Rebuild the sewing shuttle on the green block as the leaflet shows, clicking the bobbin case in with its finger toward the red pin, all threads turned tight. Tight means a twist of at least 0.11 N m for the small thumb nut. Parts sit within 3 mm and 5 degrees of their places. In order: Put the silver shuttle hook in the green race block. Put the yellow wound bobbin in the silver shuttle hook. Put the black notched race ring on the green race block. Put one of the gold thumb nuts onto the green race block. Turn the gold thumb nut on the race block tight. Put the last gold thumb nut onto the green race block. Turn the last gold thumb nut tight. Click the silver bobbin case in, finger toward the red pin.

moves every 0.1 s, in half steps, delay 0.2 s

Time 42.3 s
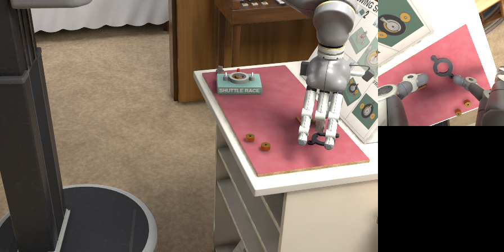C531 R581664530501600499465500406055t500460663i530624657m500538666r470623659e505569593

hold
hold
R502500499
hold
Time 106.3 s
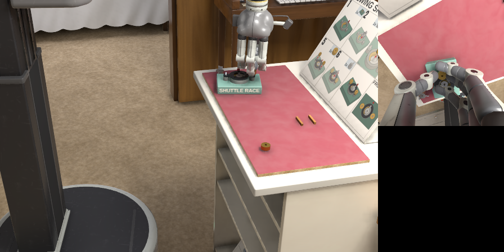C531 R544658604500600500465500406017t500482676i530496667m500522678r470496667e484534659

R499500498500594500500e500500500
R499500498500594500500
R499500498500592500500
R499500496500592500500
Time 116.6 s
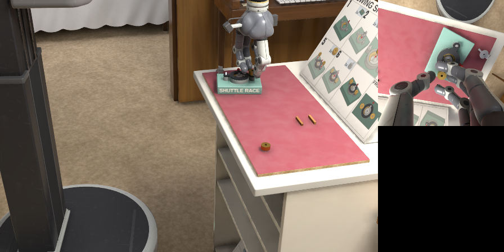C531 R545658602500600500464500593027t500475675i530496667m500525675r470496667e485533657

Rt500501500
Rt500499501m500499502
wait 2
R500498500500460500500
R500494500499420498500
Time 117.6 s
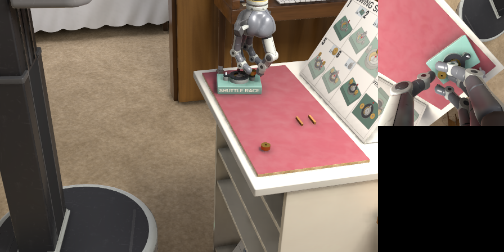C531 R545657602500600500418500558028t500475676i530496667m500527678r470496667e484532657

R501500502500406500500e499506504
R501500502500408500500
R499500503500408500500
R498500501500406500500
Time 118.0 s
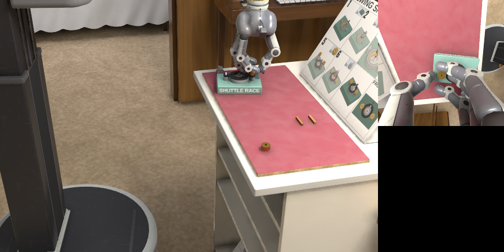C531 R545657603500600500401500489028t500475676i530496667m500527678r470496667e484533658

R498500501500406500500e499504503
R500500500500408500500
R498500501500408500500
R498498501500408500500e497502505
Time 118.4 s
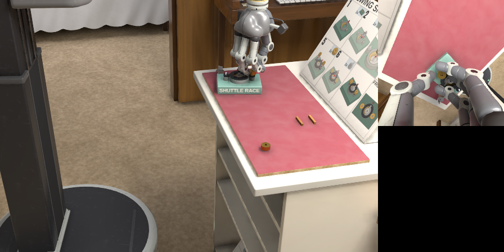C531 R545658603500600500433500426028t500475676i530496667m500527678r470496667e484533658

R498500501500406500500
R498500501500406500500
R497500499502406499500e497504505
R497502499502408499500
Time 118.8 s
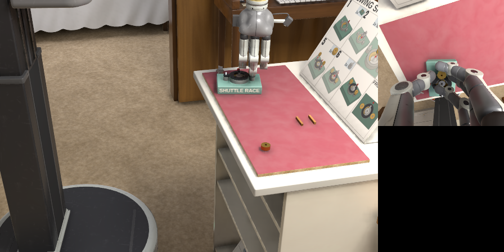C531 R544658603500600500500500400028t500475676i530496667m500527678r470496667e484533659

R498504501500410500500
R500504500500440500500
R500502500500478500500
R499500498500496500500
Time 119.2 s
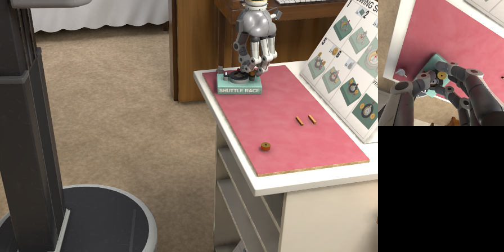C531 R544658603500600500563500422028t500475676i530496667m500527678r470496667e483534659

hold
R500500500t500506500m500494500
Rm500491498
Rm500490498
Rm500490497
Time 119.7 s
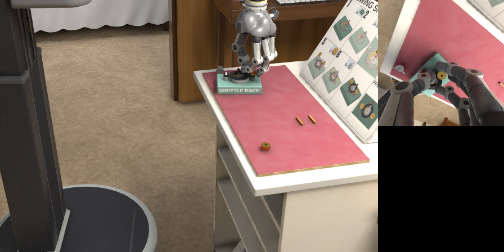C531 R544658603500600500566500425026t500476676i530496667m500526678r470496667e484535659

Rt500503499m500490496
Rt500504499
Rt500506498m500491497
Rt500507497
Rt500508497
Rt500509497
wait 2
R500500500500540500500
R502500499500580500500
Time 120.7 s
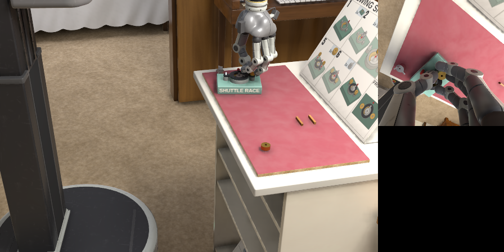C531 R544658603500600500566500425016t500482676i530496667m500521678r470496667e484535659

R502498499500594500500t500499500
R504498501500596500500e500500500
R506500500500594500500
R503502501500592500500t500501500
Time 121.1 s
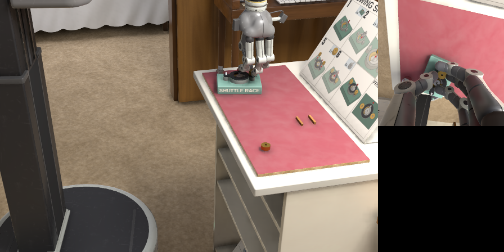C531 R544658603500600500523500403017t500481676i530496667m500521678r470496667e484533659

R500500500500594500500t500504499
R498500501500594500500t500506498
R499502503500592500500e499502503
R501502502500594500500
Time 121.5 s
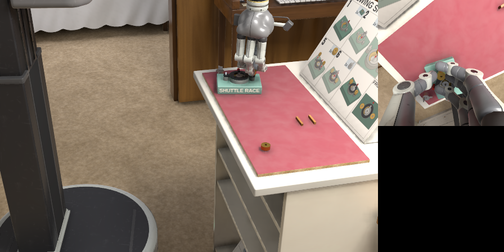C531 R545658603500600500452500412017t500479676i530496667m500520677r470496667e484533658

R502502499500594500500t500501500
R502502499500594500500t500502500
R500502500500594500500t500503499
R502502499500594500500t500504499e502504499
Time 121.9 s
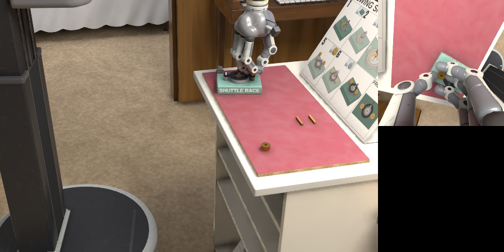C531 R545658603500600500406500466017t500480676i530496667m500520677r470496667e484533658

R502502499500594500500t500505499
R500504500502592499500t500506498
R501504502502592499500
R502504499500594500500e502504499
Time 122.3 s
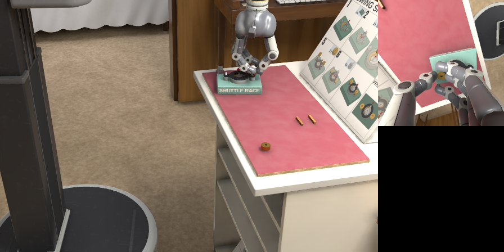C531 R544658602500600499407500537016t500480676i530496667m500520677r470496667e484533657

R499502498500592500500
R499502498500562500500t500500499
hold
R502504499500504500500
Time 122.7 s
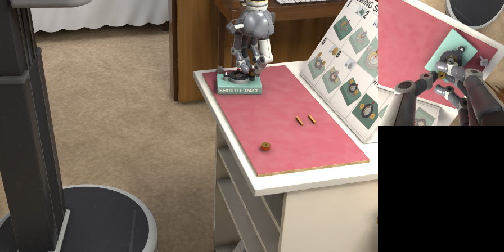C531 R544658602501600500454500589015t500481676i530496667m500520677r470496667e484532657

Rt500503500
Rt500497500m500506500
Rt500494500m500504499
Rt500492499m500504499
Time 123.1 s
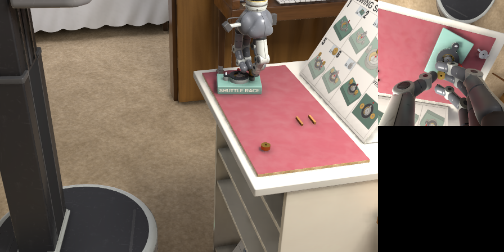C531 R544658603500600500464500593016t500480676i530496667m500519677r470496667e484532657

Rm500505499
Rt500499500m500505500
Rt500502500m500503501
Rt500503501m500500502
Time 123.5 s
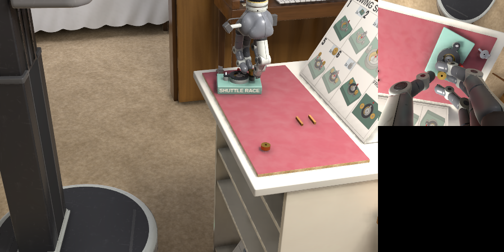C531 R545658602500600500464500593028t500473675i530496667m500524676r470496667e485532657

hold
hold
hold
R499506498
R499510498
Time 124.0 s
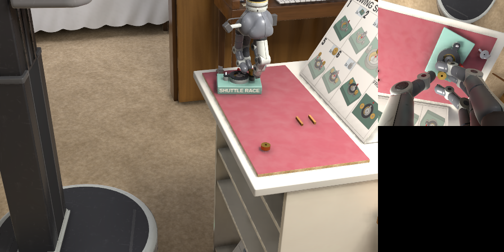C531 R544658602500600500464500593028t500475676i530496667m500527678r470496667e485532657

R502508499
hold
hold
hold
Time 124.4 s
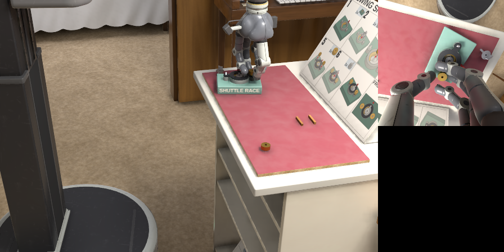C531 R545660602500600500464500593028t500475676i530496667m500527678r470496667e485533656

Rt500512500m500488498
Rm500485495
Rm500485495
Rt500512498m500484494
R499500498501500502500t500517495
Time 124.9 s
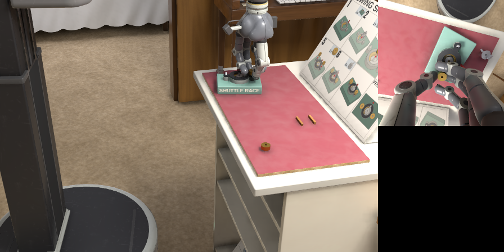C531 R545660602500600500464500593018t500481677i530496667m500522677r470496667e485533656

Rt500521493
Rt500524490m500484494
Rt500525488
Rt500526486
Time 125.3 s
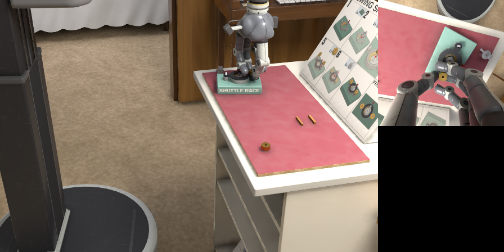C531 R545660602500600500464500593016t500484678i530496667m500524677r470496667e485533656

hold
hold
hold
R495500504500528500500
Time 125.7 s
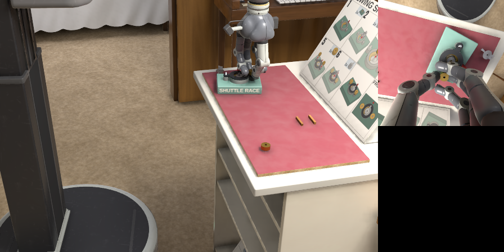C531 R545660601500600500464500593016t500487676i530496667m500527678r470496667e486533656

R496500501500558500500
R494498502500568500500
R495498504500570500500
R497500505500570500500
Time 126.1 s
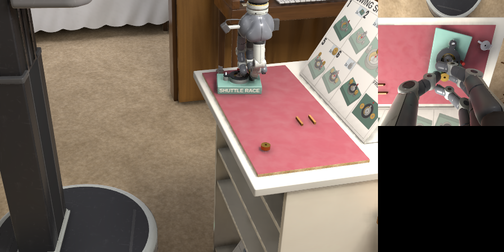C531 R544660601500600500492500600015t500489675i530496667m500527678r470496667e486533655

R497500505500564500500
R497498505500540500500e496504508
hold
R502500506500504500500
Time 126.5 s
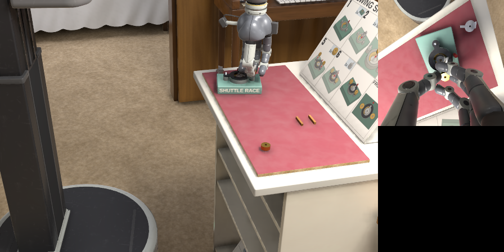C531 R543660601500600500539500592015t500490675i530496667m500528678r470496667e486532655

hold
hold
Rt500487501m500503500
Rt500487499m500505500
Rt500490497m500506500
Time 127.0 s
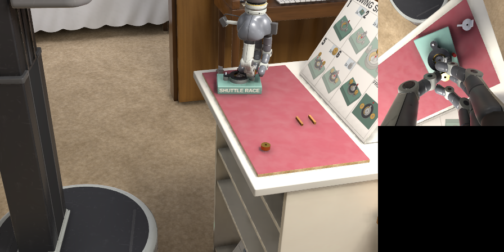C531 R543660601500600500541500591015t500490675i530496667m500528678r470496667e485533656

Rt500487499m500503500
Rt500491501m500499500
Rt500495502
Rt500499502m500498500
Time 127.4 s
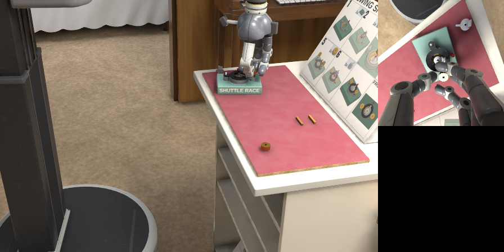C531 R544660602500600500542500591032t500477673i530496667m500533678r470496667e485533656

Rt500501501
Rm500499500
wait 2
R501500502500458500500
R504500505500414500500
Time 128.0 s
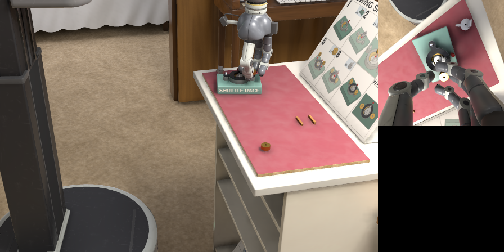C531 R544660601500600500542500591034t500473676i530496667m500531678r470496667e485533656

R503498503500404500500
R503498501500408500500
R502500499500436500500
R500500500500474500500
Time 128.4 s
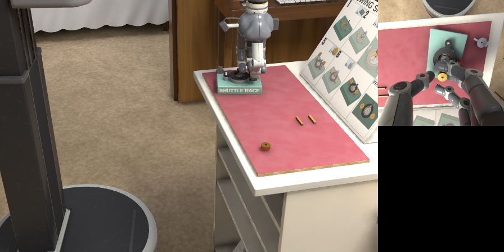C531 R544660602500600500483500599034t500473676i530496667m500531678r470496667e485532656

R500500500
R500500500500500500500
Rt500502500m500496500
Rt500514500m500487498
Rm500484495
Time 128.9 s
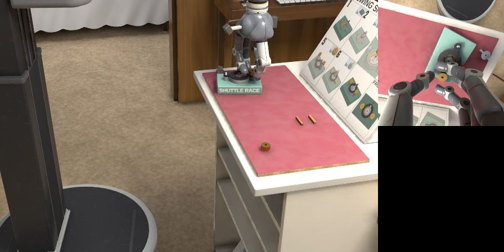C531 R544660602500600500463500593034t500473676i530496667m500531678r470496667e485532656

Rm500484495
Rt500509499m500484494
Rt500514498
Rt500517497
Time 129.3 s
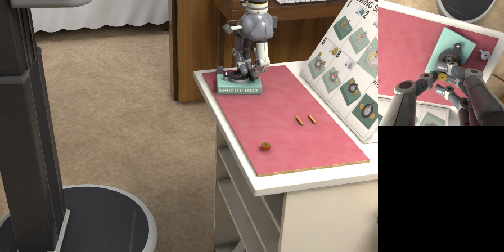C531 R545660602500600500463500593017t500482677i530496667m500522677r470496667e485532656

Rt500519495
Rt500522492
Rt500523489
Rt500521488
hold
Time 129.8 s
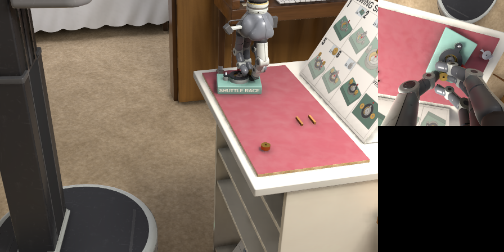C531 R545659602500600499464500593016t500486678i530496667m500525678r470496667e485532656

hold
R497500503500530500500e499502503
R496500499500560500500
R496500501502568499500
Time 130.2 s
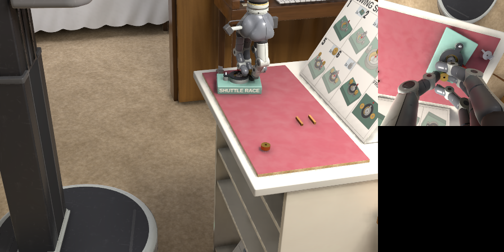C531 R545660601500600500467500594016t500487676i530496667m500526678r470496667e486532656

R497500503502570499500e499502503
R501500504500572500500
R503500503500566500500
R501500504500540500500
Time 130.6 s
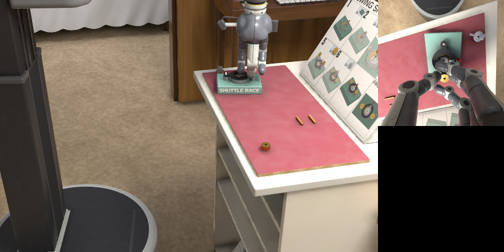C531 R543660601500600500518500598015t500489675i530496667m500527678r470496667e485532656

R501500504500514500500
hold
hold
Rt500486500m500503500
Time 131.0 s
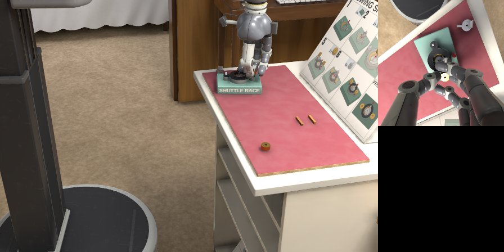C531 R543660601500600500541500591015t500489675i530496667m500528678r470496667e485532656

Rt500489498m500505500
Rt500491497m500507500
Rt500486499m500504500
Rt500491502m500499500
Rt500495503
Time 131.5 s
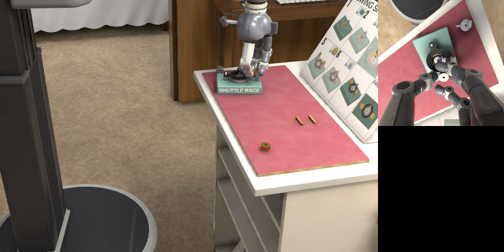C531 R543660602500600500541500591029t500480674i530496667m500532678r470496667e485532656

Rt500500502
hold
hold
R500474500t500501500
R501450496499498498500
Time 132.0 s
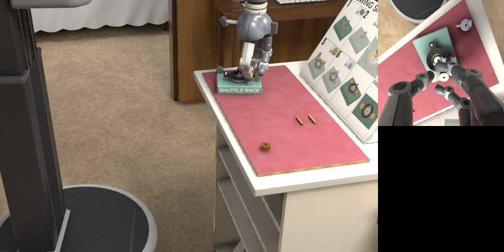C531 R543660602500600500541500591035t500472676i530496667m500531678r470496667e485532656

R499454477498484486500
R494474458496470476500e485478507
R496488449493464473500e489506518
R496494451491464472500e493524523
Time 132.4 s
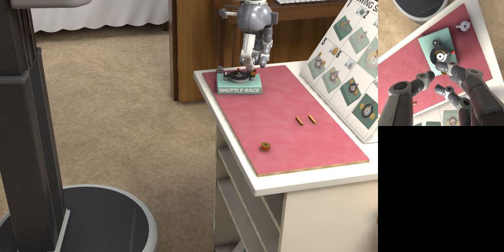C531 R544652599505600500536499593034t500473676i530496667m500531678r470496667e483526656

R496496451486464471500e497522516
R498498442480462473500e503522508
R496500432477458476500e510538505
R497500421472450484500e519556500
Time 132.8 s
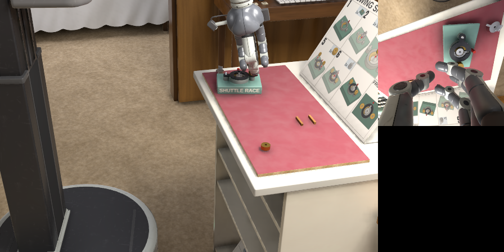C531 R543650588526596497509500600034t500473676i530496667m500531678r470496667e481529660

R499502408466442492500e528570491
R500504399463440502500e536578474
R500506397463440508500e536580467
R500508397466440513500e539580451
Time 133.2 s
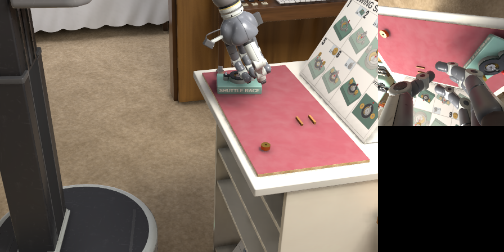C531 R543650570540591490472522594034t500473676i530496667m500531678r470496667e486540659

R500510399472442518500e541574438
R504512402481444525500
R505514406490448535500
R504520410500456538500
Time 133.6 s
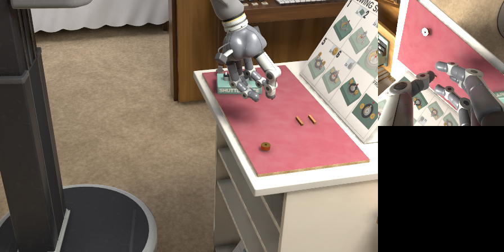C531 R543651547537592485432537563034t500473676i530496667m500531678r470496667e494558648

R503522415508462537500
R501524426510472530500e524524381
R501528439508484518500
R500524462505492509500
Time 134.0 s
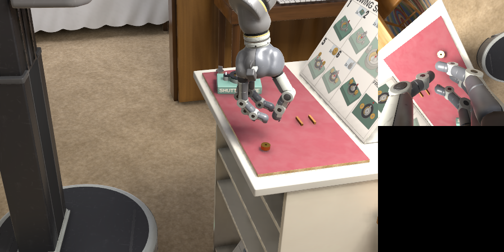C531 R544656527513599494406514532034t500473676i530496667m500531678r470496667e504564622

R499510485
hold
hold
Rt500497500i500503503m500498500r500504503
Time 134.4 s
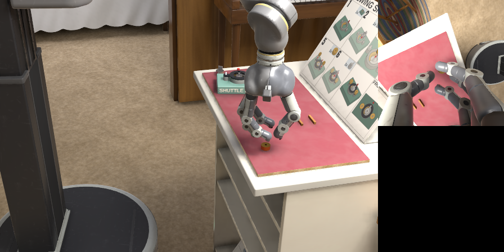C531 R544661518504600500403504525034t500473676i530496667m500531678r470496667e505568608

Rt500496500i500508506r500509506
Ri500508506
Ri500508505r500507505
Ri500506504r500505504
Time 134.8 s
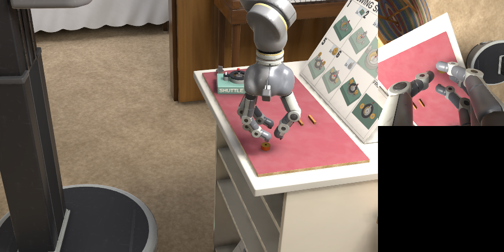C531 R544661518504600499403504525035t500471676i530500670m500530678r470500670e505568608

Ri500506504r500505504
Rr500504503
hold
hold
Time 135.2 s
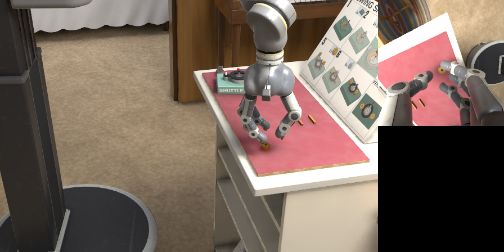C531 R544661518504600499403504525036t500469676i530508676m500529678r470508676e505568608

hold
R500514500
R502530499
R502536499
R500532500
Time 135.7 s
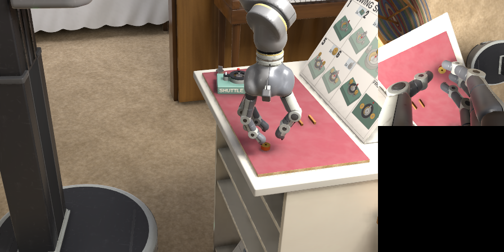C531 R544662518504600499403504525036t500469676i530510678m500529678r470510678e505568608

R498522501
R498514501
R500508500
hold
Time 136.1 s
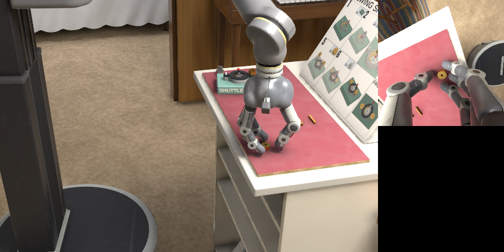C531 R544669518504600499403504525036t500469676i530510678m500529678r470510678e505572607

Rm500499501
hold
Rt500511500i500492496m500501501r500492496
Rt500512500i500491495m500493500
Ri500492496m500488497r500493496
Ri500495496r500495496
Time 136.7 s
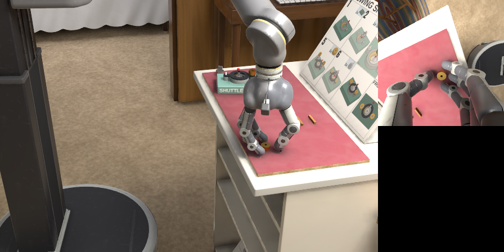C531 R544669518504600499403504525034t500471676i530509677m500529678r470508677e505572607

Rt500503500i500496496
Rt500505500i500496496m500493498r500496496
Rt500507499i500497496m500492498r500497496
Rt500509498r500497496
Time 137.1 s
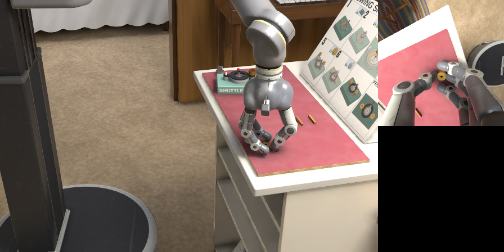C531 R544669518504600499403504525019t500479676i530500671m500522677r470500672e505573607

Rt500510497m500491497r500498498
Rt500510496m500491497
hold
hold
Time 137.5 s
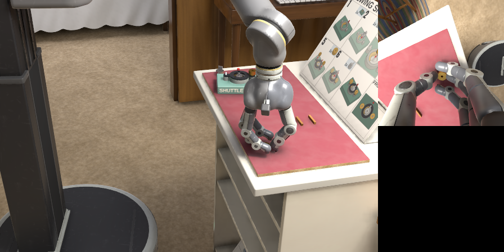C531 R544669518504600499403504525017t500481677i530496667m500522677r470496667e505573607

R500494500
R500488500
R500478500
R500472500
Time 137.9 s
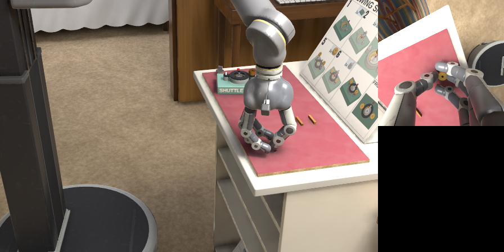C531 R544669518504600499403504525017t500482676i530496667m500523677r470496667e505572607

R500480500
hold
hold
R496480514495486497500e497502535
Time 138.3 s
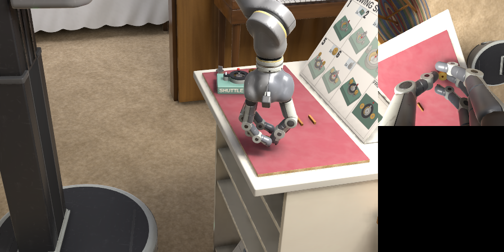C531 R544664519504600499403505525017t500483676i530496667m500523677r470496667e505569607

R491460530491470492500e494496565
R489458550484456482500e486500597
R484470560477446476500e473512623
R479478570471438476500e460532627
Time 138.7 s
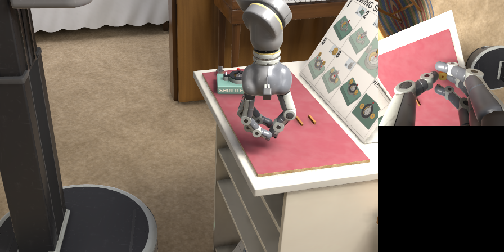C531 R543660522507600496401508514017t500483676i530496667m500523677r470496667e505569615

R477480577467430477500e445546628
R477484583468424485500e437552616
R478488585469424495500e433554598
R481492588472422503500
